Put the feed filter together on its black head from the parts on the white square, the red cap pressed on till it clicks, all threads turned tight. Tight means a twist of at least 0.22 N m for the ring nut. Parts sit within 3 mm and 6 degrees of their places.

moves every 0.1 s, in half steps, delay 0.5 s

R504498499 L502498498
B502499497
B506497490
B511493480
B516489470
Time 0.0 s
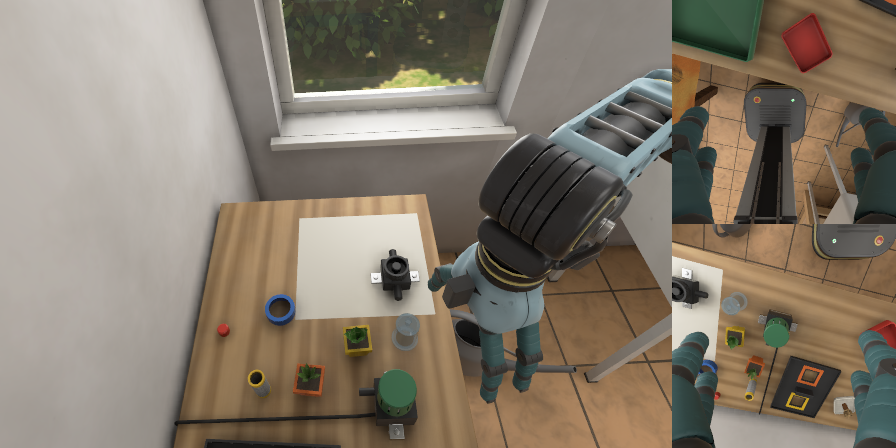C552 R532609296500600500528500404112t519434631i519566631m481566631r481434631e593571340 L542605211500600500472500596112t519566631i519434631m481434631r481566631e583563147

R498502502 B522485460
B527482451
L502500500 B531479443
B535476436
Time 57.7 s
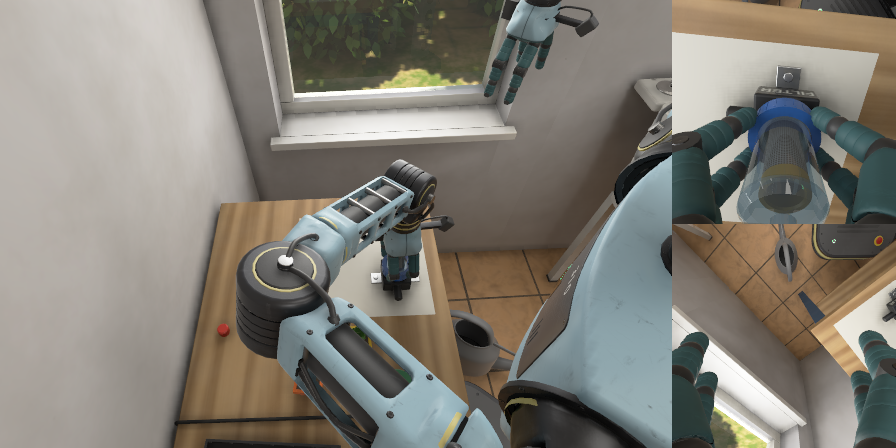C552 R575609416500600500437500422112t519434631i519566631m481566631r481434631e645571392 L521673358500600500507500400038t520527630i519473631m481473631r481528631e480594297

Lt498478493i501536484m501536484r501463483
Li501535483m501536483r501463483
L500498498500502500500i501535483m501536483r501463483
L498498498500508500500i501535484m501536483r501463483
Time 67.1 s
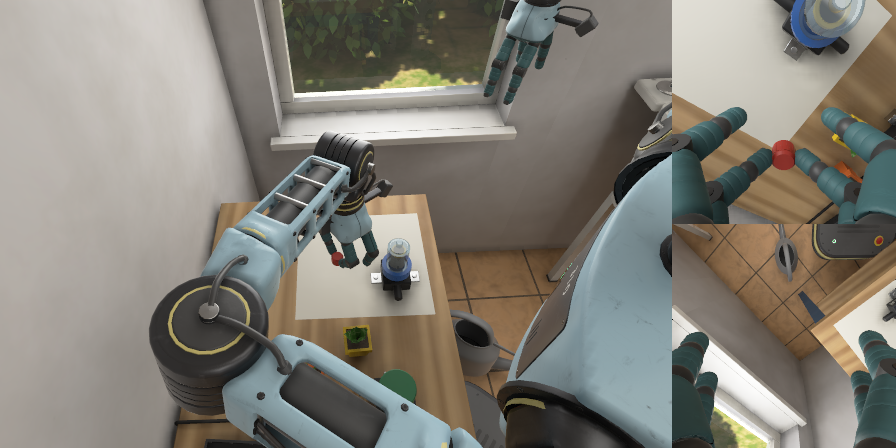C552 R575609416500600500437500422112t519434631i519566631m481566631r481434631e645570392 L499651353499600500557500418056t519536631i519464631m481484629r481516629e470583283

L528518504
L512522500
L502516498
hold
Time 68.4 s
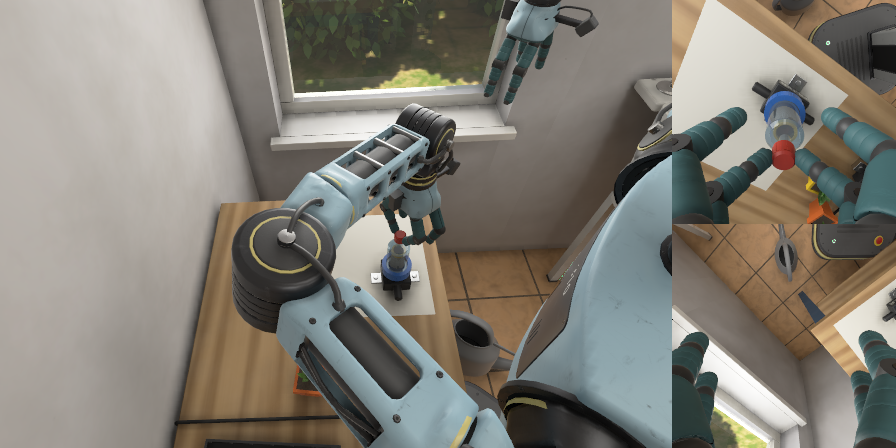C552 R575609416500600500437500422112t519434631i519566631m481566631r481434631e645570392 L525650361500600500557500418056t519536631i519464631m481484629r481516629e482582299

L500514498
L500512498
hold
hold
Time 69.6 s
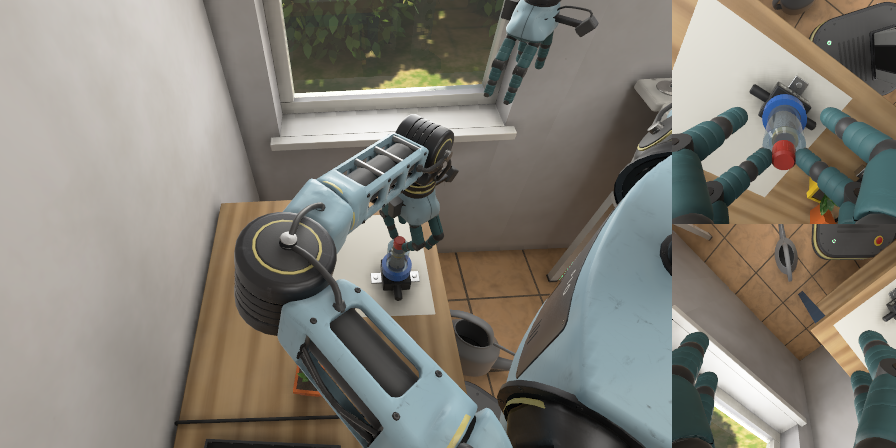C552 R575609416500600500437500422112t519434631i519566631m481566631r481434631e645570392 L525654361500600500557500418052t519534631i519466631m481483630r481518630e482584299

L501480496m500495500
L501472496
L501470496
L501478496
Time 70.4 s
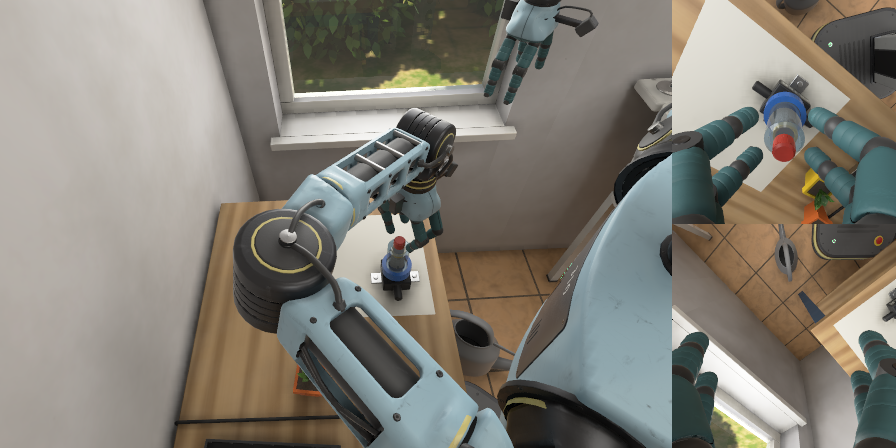C552 R575609416500600500437500422112t519434631i519566631m481566631r481434631e645570392 L525651361499600500561500421037t519526631i519473631m481474631r481526631e482583299

Lt500494500i500505500m500505500r500495500
hold
Lt500494500i500505500m500505500r500495500
Lt500494500i500505500m500505500r500495500
Lt500494500i500505500m500505500r500495500
Lt500494500i500505500m500505500r500495500
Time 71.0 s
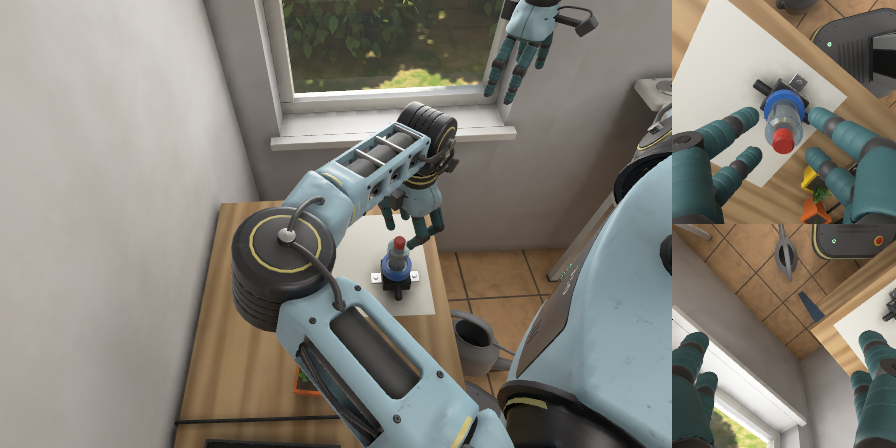C552 R575609416500600500437500422112t519434631i519566631m481566631r481434631e645570392 L525649361500600500561500420037t519526631i519473631m481474631r481526631e482581298

Lt500494500i500505500m500505500r500495500
Lt500494500i500505500m500505500r500495500
Lt500494500i500505500m500505500r500495500
Lt500494500i500505500m500505500r500495500
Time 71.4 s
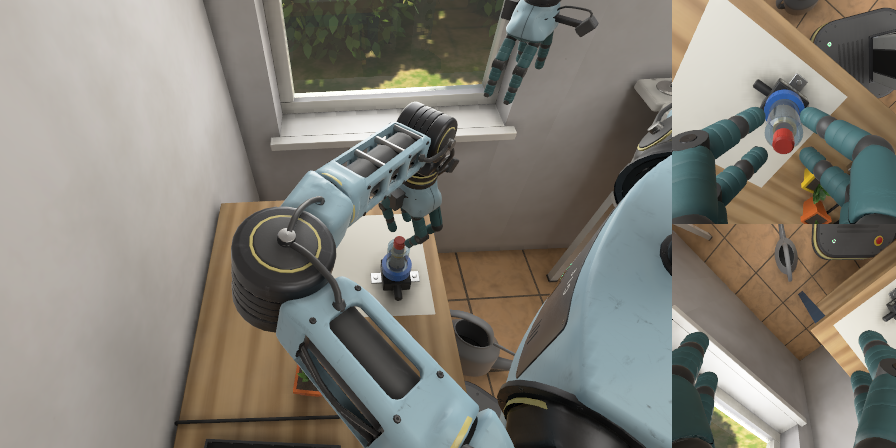C552 R575609416500600500437500422112t519434631i519566631m481566631r481434631e645570392 L525649361499600500561500420024t519519631i519478631m481479631r481521631e482581298

Lt500494500i500505500m500505500r500495500
Li500505500m500505500r500495500
L499500496i500505500m500505500r500495500
L499506496i500505500m500505500r500495500
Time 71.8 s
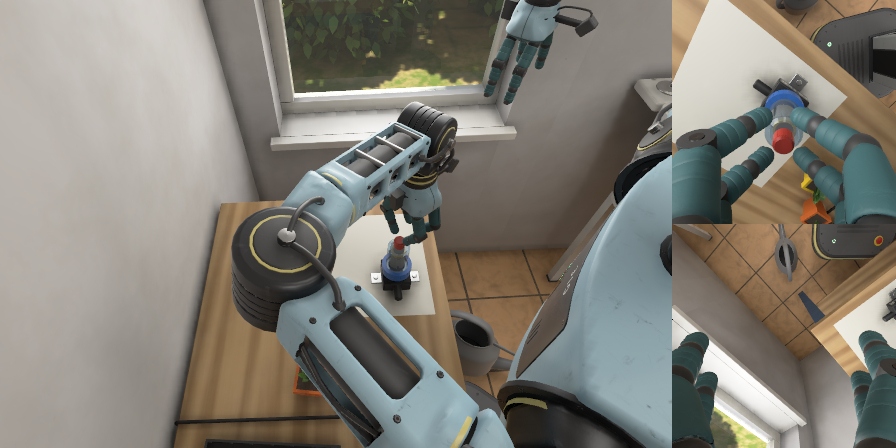C552 R575609416500600500437500422112t519434631i519566631m481566631r481434631e645570392 L525649361499600500561500420011t519512631i519484631m481485631r481515631e482581298

L500510498t500499499i500502499m500501499r500499499
L500514498t500493496i500511495m500510495r500490495
L500514498t500496498i500505498m500505498r500495498
L501516496i500506497m500505498r500495498
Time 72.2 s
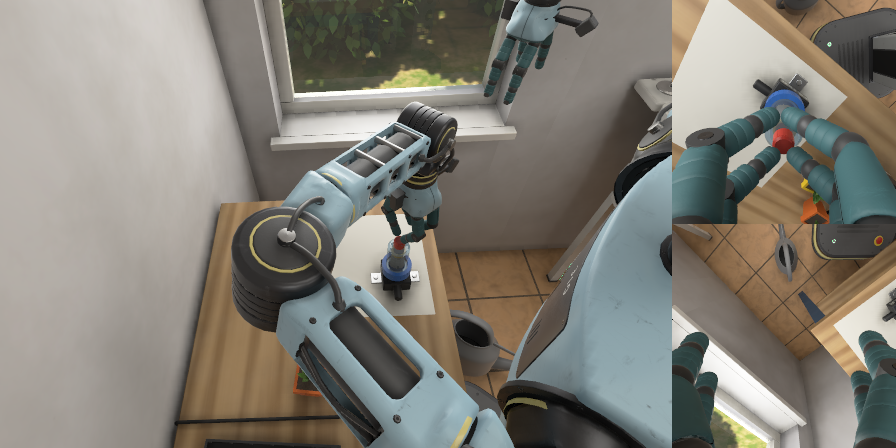C552 R575609416500600500437500422112t519434631i519566631m481566631r481434631e645570392 L525649361499600500561500420000t519505632i519490631m481490631r481509631e482581298

L501518496i500505498
L501524496m500504499r500497499
L498528498m500503499
L498532498
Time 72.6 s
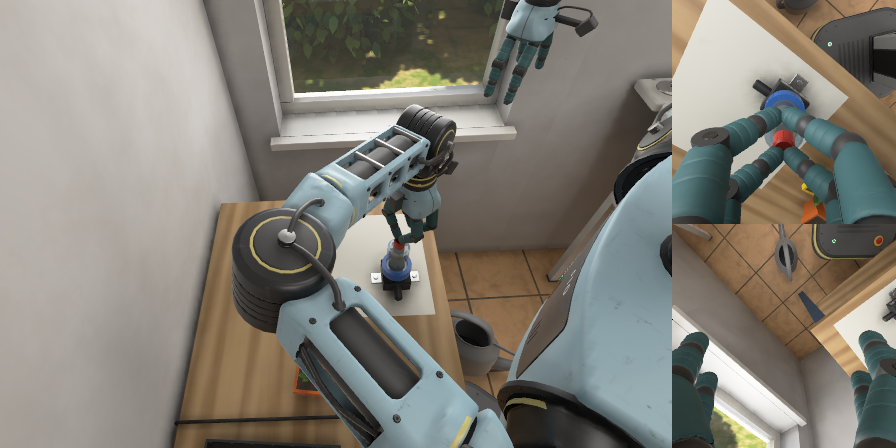C552 R575609416500600500437500422112t519434631i519566631m481566631r481434631e645570392 L525650361499600500561500421000t519504631i519492631m481493631r481506631e482582299

L498534498r500498500
L498538498t500497498i500504498m500502500r500498500
L498500502500500500500t500498498m500502500
L498500500500500498500r500499501
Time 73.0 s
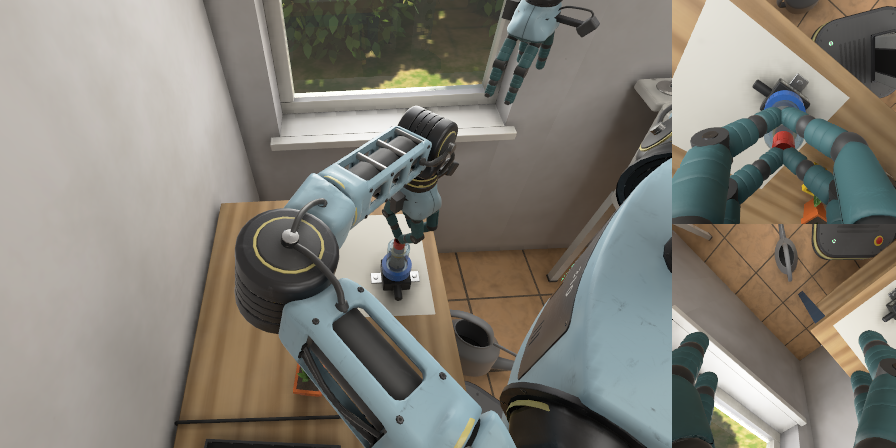C552 R575609416500600500437500422112t519434631i519566631m481566631r481434631e645570392 L525651361499600500561501421000t519504631i519492631m481494630r481505630e482582299

Lt500498499m500501501
hold
hold
R501498496 Lm500502499
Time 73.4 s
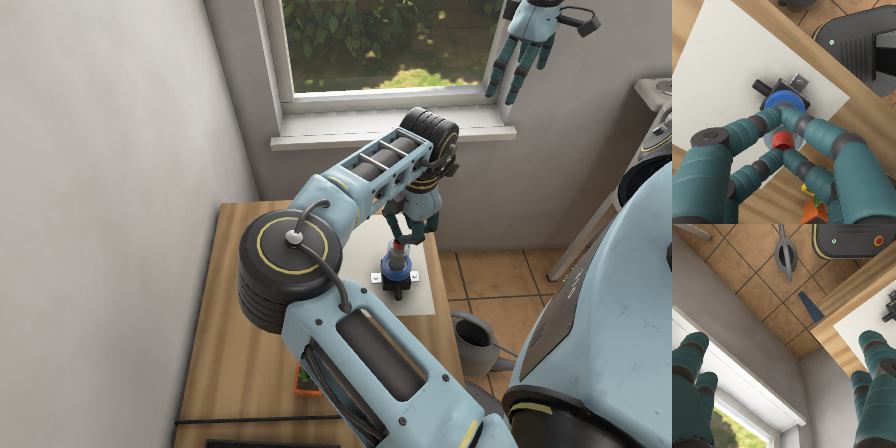C552 R575609416500600500437500422112t519434631i519566631m481566631r481434631e645570392 L525651361498600500561501421000t519504631i519492631m481494629r481505628e483583299

L501500496t500496499
L501484496500500498500t500504501i500496500m500495501r500506501
L501462496t500523502i500479501m500478502r500522502
L499430494t500535500i500468500m500467501r500534501
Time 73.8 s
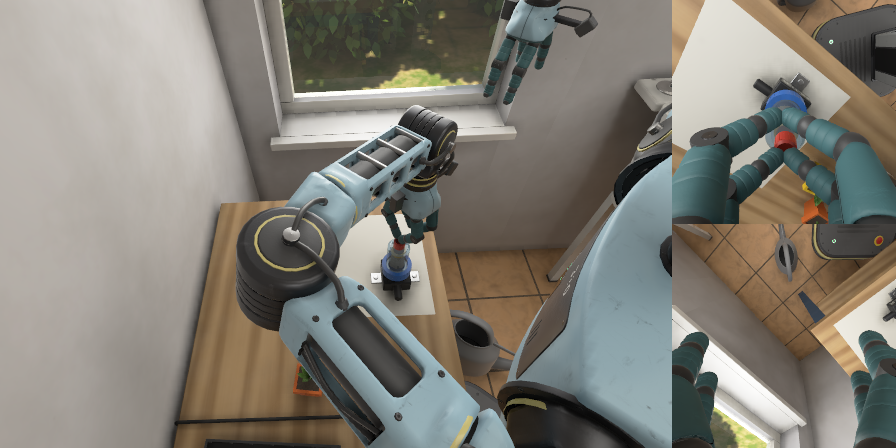C552 R575609417500600500437500422112t519434631i519566631m481566631r481434631e645570392 L524651361498600499561501421000t519505631i519492631m481493630r481507630e483582299

L496406487i500470500m500470500r500531500
L488402474t500519498i500481499r500520499
L478412460r500509499
L473434453t500503500
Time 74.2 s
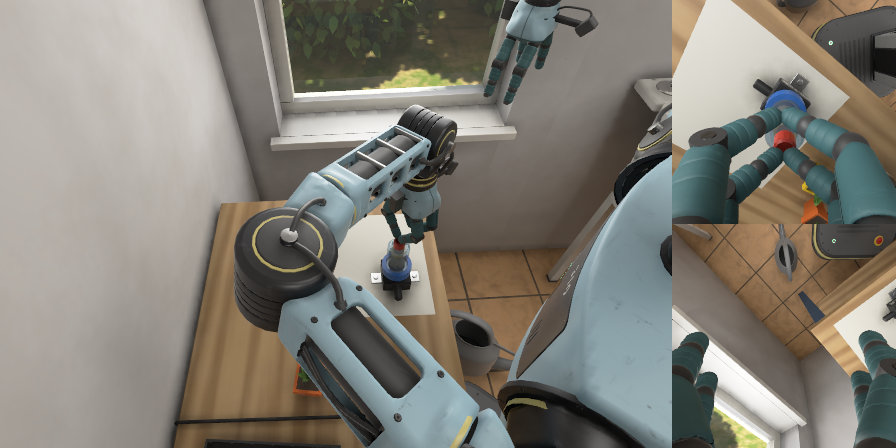C552 R575609417500600500437500422112t519434631i519566631m481566631r481434631e645570392 L524650361499600500561500421000t519506631i519490631m481491630r481509630e482582299

L473454455i500499500m500499500r500501500
L483474469
L491488482t500499500m500501500r500499500
L497496493500500500500i500501500
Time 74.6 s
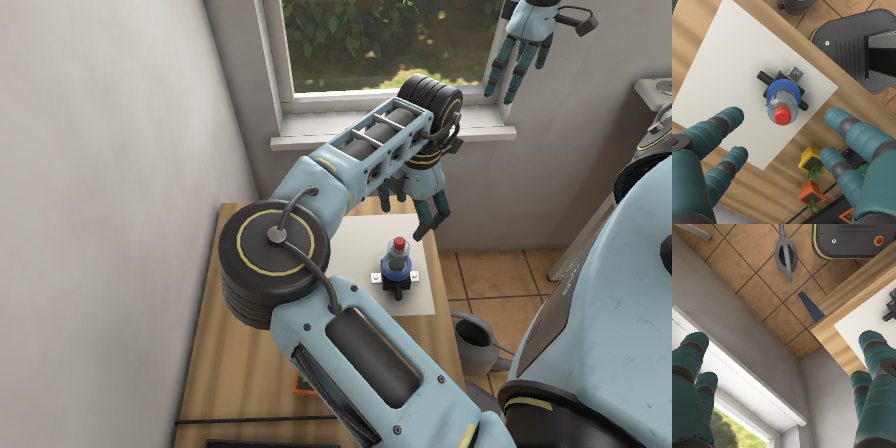C552 R575609416500600500437500422112t519434631i519566631m481566631r481434631e645570392 L523635359499600500561501421064t519540631i519460631m481460631r481540631e481576296

L501498496
hold
hold
hold
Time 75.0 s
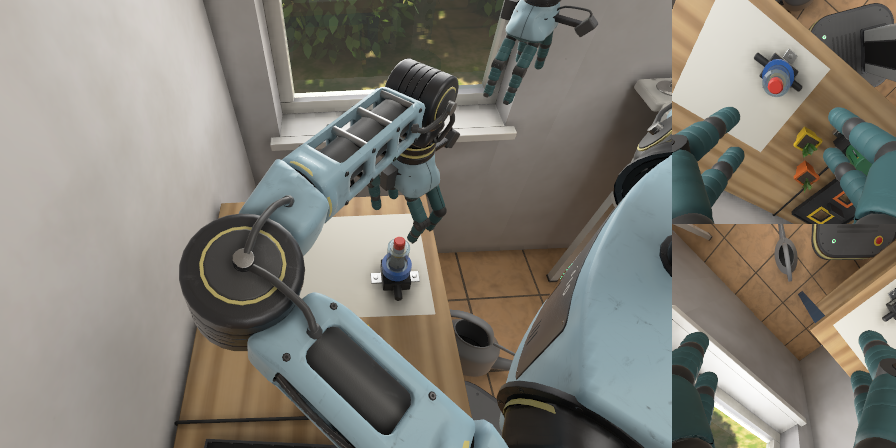C552 R574609416500600500437500422112t519434631i519566631m481566631r481434631e645570392 L519628353499600500561501421067t519542631i519458631m481458631r481542631e477572290

hold
L500500498
hold
hold
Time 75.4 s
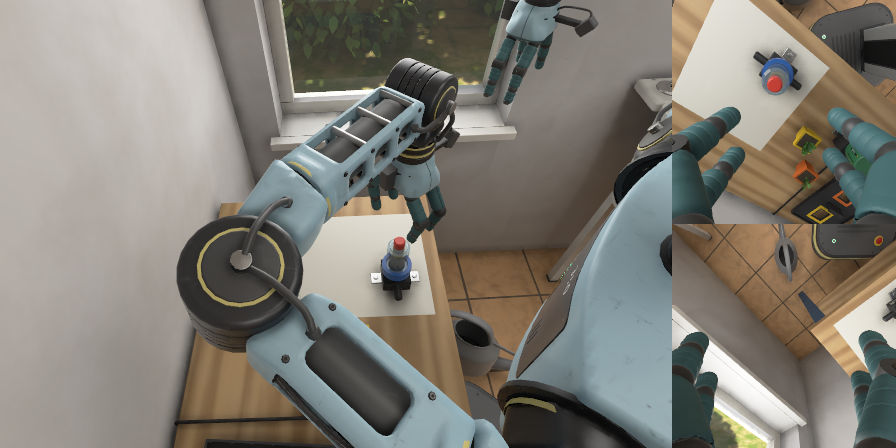C552 R575609417500600500437500422112t519434631i519566631m481566631r481434631e645570392 L519627353499600500561501421066t519541631i519459631m481459631r481541631e476572289

hold
hold
hold
hold
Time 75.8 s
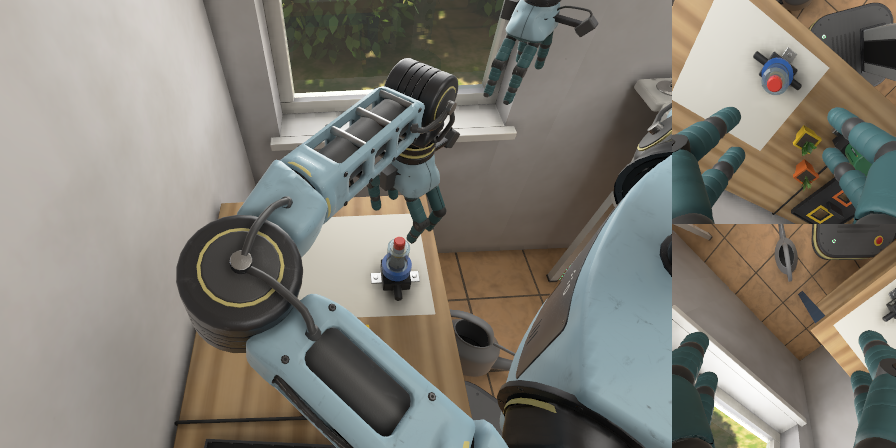C552 R575609416500600500437500422112t519434631i519566631m481566631r481434631e645570392 L519627353499600500561501421066t519541631i519459631m481459631r481541631e476572289

hold
hold
hold
hold
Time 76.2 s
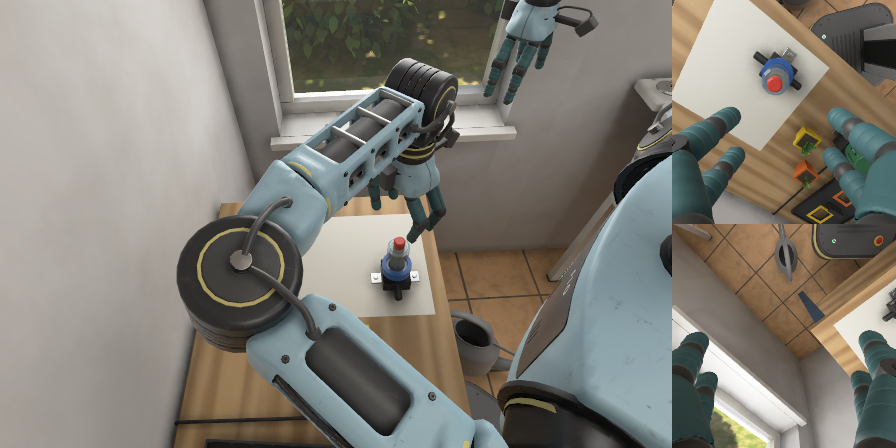C552 R575609417500600500437500422112t519434631i519566631m481566631r481434631e645570392 L519627353499600500561501421066t519541631i519459631m481459631r481541631e476572289

done
